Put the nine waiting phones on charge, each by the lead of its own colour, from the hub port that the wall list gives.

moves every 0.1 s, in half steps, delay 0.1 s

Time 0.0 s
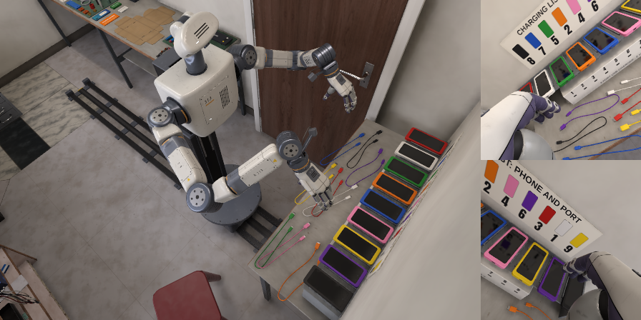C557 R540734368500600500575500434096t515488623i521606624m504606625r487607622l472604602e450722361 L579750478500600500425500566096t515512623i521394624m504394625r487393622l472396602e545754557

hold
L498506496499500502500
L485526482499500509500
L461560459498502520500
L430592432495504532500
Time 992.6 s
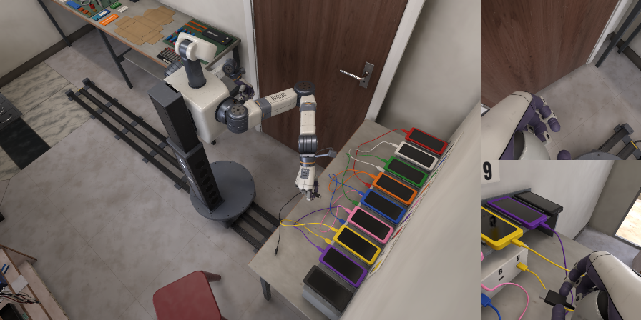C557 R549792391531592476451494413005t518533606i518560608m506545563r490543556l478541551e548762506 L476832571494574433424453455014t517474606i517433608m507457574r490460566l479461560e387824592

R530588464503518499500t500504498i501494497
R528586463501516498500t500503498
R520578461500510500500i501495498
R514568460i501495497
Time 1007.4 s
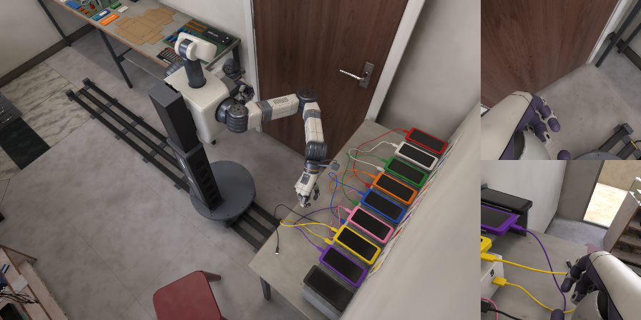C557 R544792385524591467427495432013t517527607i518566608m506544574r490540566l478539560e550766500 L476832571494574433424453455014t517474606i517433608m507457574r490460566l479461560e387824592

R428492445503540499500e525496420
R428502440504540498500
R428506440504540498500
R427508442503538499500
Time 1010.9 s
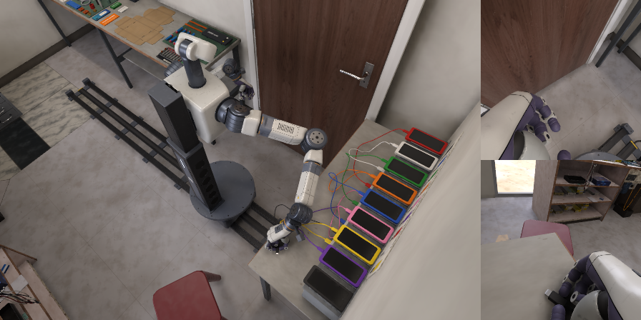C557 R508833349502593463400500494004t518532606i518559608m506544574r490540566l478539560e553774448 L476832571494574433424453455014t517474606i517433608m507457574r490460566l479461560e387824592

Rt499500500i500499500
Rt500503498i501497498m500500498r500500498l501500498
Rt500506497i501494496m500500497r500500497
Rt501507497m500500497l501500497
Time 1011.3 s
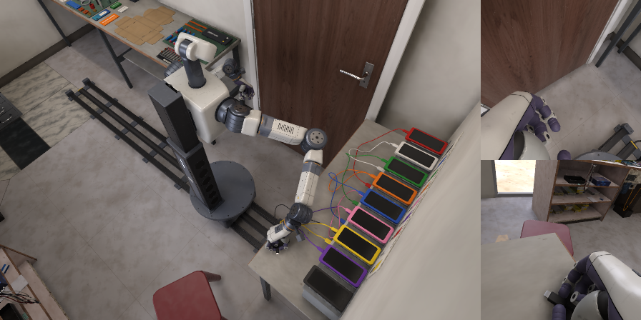C557 R508833349502593463400500494002t518533606i519557608m506544573r490540565l479539559e553774448 L476832571494574433424453455014t517474606i517433608m507457574r490460566l479461560e387824592

R500498500t501507497i501492496m500500497r500500497
R500492500m500500497r500500497l501500497
R500482500t501506498i501493497m500500497r500500497
R502474501t501503499i501495498m500500497r500500497l500500498
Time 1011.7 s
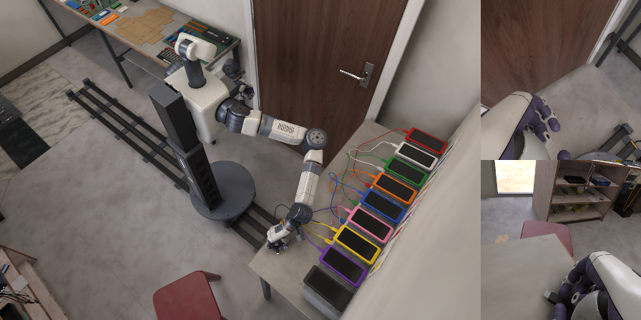C557 R508832349502593463400500494002t518534606i518557608m506544569r490540562l479539556e553774448 L476832571494574433424453455014t517474606i517433608m507457574r490460566l479461560e387825592

R500466500i501496498m500500497r500500497l500500498
R500462500m500500497r500501498l500501498
R500474500m500501498
R500490500l500501499
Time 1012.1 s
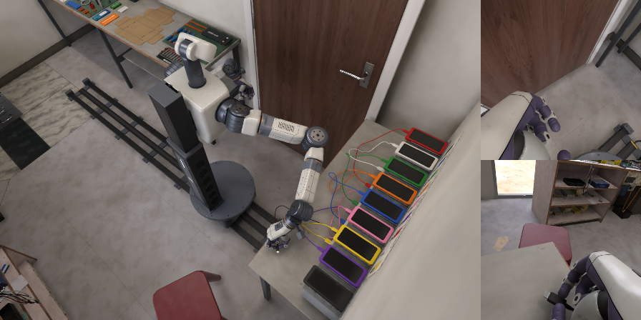C557 R508825349502593463400500494002t518534606i519557608m506544566r490540559l479540553e554772449 L476832571494574433424453455014t517474606i517433608m507457574r490460566l479461560e387824592

Rr499502499
hold
R501496498500498500500
R501476491500486500500
R500454484499472502500e506472501
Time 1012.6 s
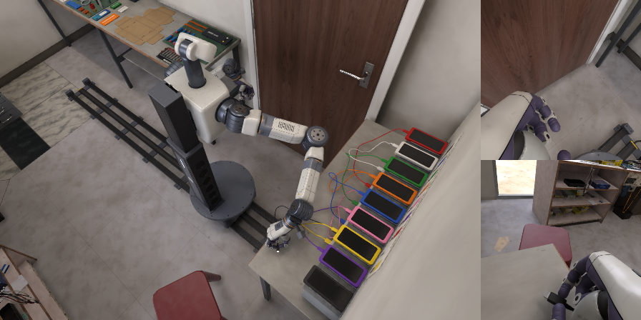C557 R508824349503593463400500493002t518534606i519557608m506545565r490542558l479541552e554772449 L476832571494574433424453455014t517474606i517433608m507457574r490460566l479461560e387824592

R499442481499464502500
R500442479499462502500
R503444479499462502500
R503442479501462503500
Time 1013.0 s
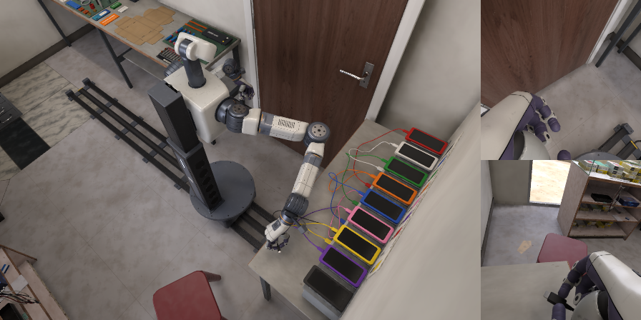C557 R508811344512593465406498465002t518534606i519557608m506545565r490542558l479541552e555764449 L476832571494574433424453455014t517474606i517433608m507457574r490460566l479461560e387824592

R504444477501462503500
R508448474499462502500
R515456470500462500500
R524464463500462500500
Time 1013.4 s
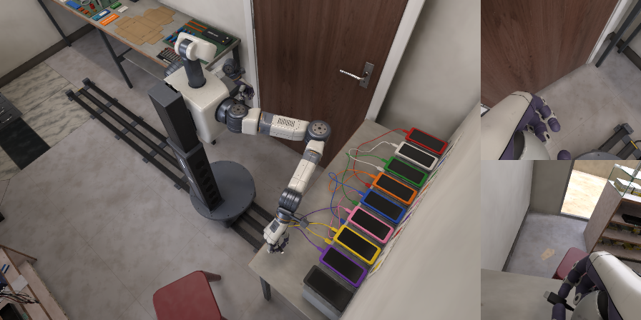C557 R510801340519593468418497444002t518534606i519557608m506545565r490542558l479541552e555760446 L476832571494574433424453455014t517474606i517433608m507457574r490460566l479461560e387824592

R537476452501462503500
R548486445501464503500
R553496443500466500500
R547500451500472500500
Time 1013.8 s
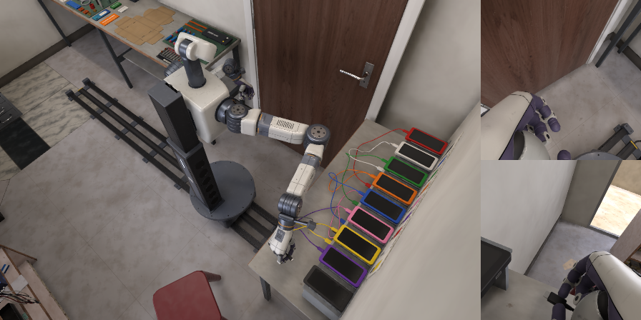C557 R519797330525594475435497424002t518534606i519557608m506545565r490542558l479541552e553757439 L476832571494574433424453455014t517474606i517433608m507457574r490460566l479461560e387824592

R529502470500484500500t501504498i501495497m500500499r500500499l500501499
Rt501505498i501494497m500500498r500501499
R500500500498498499500t500503499i500496498
Rm500499500
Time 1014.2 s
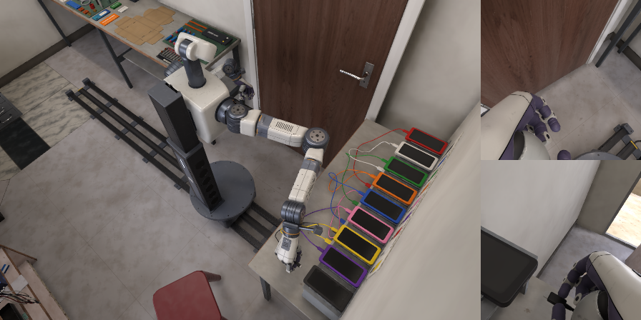C557 R524797325527594478444497417002t518534606i519557608m506545563r490543557l478542552e551756434 L476832571494574433424453455014t517474606i517433608m507457574r490460566l479461560e387824592

R500500500m500500501l500500501
Rr500499501
hold
hold
hold
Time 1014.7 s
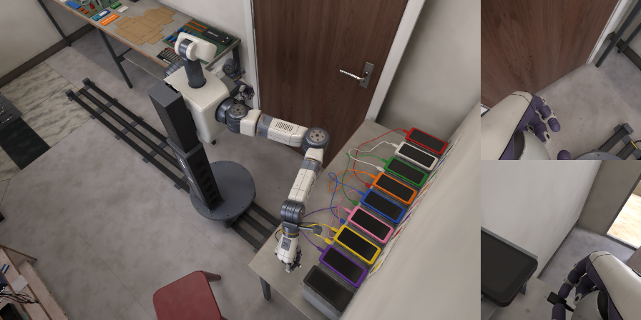C557 R524797325528593477444497417002t518534607i518557608m506545564r490542558l478542552e551756434 L476832571494574433424453455014t517474606i517433608m507457574r490460566l479461560e387824592

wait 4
R510500490502500504500
R523500481505498507500
R525500477506498510500
R519500483505498507500
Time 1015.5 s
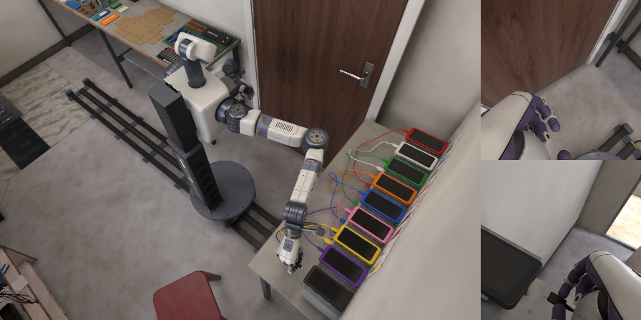C557 R526797323525594479444497417002t518534607i518557608m506545564r490542558l478542552e551756433 L476832571494574433424453455014t517474606i517433608m507457574r490460566l479461560e387824592

R510498490
hold
hold
hold
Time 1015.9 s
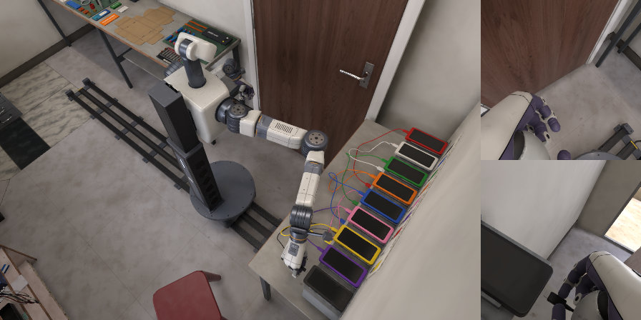C557 R528797321522596482445497416002t518534607i518557608m506545564r490542558l478542552e550756431 L476832571494574433424453455014t517474606i517433608m507457574r490460566l479461560e387824592

R503502499
R504502498500498500500
R504500498
R504500498
R505500496
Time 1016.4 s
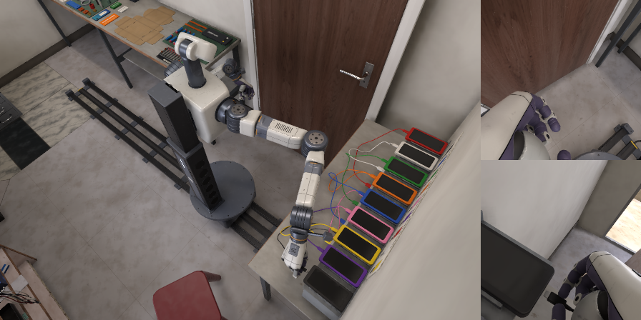C557 R529797321523596482446497416002t518534607i518557608m506545564r490542558l478542552e550756431 L476832571494574433424453455014t517474606i517433608m507457574r490460566l479461560e387824592

R506500494
hold
Rt502503498m500500501
Rt502504498m499500500r500501499
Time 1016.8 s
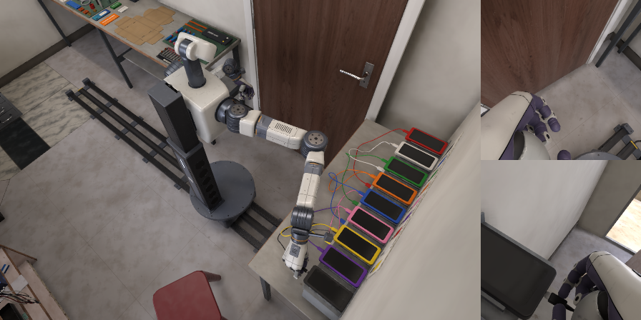C557 R529797320523596482446497416002t517534606i518557608m506545564r490542558l478542552e549756430 L476832571494574433424453455014t517474606i517433608m507457574r490460566l479461560e387824592

Rt502505497i501495497m500500499l501500499
Rt502508496i502492495m500500499
R505500499500504500500t503517490i504484489m500500501r500500501l501499500
R505500499500508500500t504526482i506476481m500500501
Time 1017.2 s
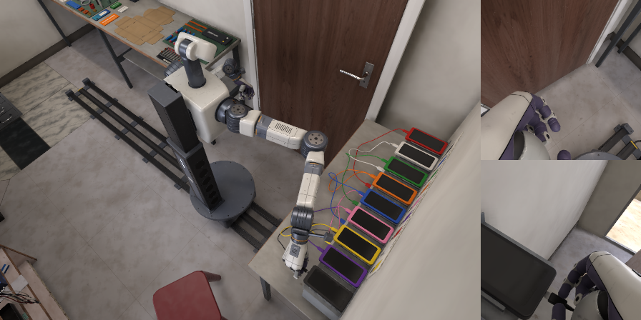C557 R529797320523596482446497416002t518534606i519557608m506545564r490543557l478542552e549756430 L476832571494574433424453455014t517474606i517433608m507457574r490460566l479461560e387824592

R508500498500512500500t505529478i507474477r500500499
R509500496500512500500t504530477i507473476m500500499l500501499
R509502496500508500500t505531477
Rt505530477i507472476m500501498
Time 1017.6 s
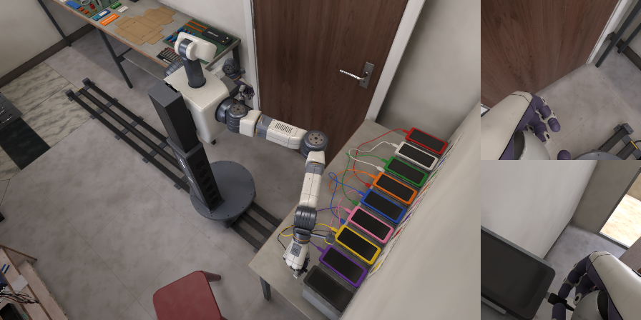C557 R530797320521596480440497420001t518535606i518557608m506545565r490543557l479541552e549757431 L476832571494574433424453455014t517474606i517433608m507457574r490460566l479461560e387824592

R508502498i508471475
R508502498500500500500
hold
hold
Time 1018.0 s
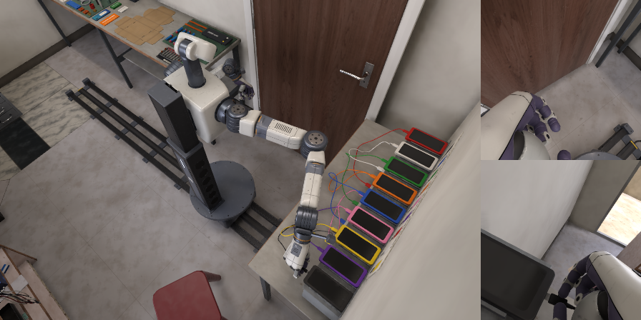C557 R530797320521596479438497421001t517536607i518558609m506545563r490543556l478542551e549757431 L476832571494574433424453455014t517474606i517433608m507457574r490460566l479461560e387824592

R508504498496502495500
R510506499492506491500
R511506497493504492500
R514504496498502496500
